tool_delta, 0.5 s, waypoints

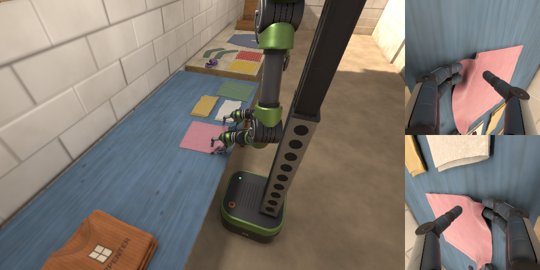R 150 891 1091, -52 83 21, 77 56 -31, 36, tips 0 -27 145, 12 26 147, -12 26 146. L 64 892 880, -52 83 21, -77 -56 31, 36, tips 0 27 145, 12 -26 146, -12 -26 147. Base. Camera 1725, -1 67 75, 100 2 0

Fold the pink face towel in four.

R500492459492500500501t500500500i500501500m500501500 L499508459508500500501t500501500i500499500m500500500
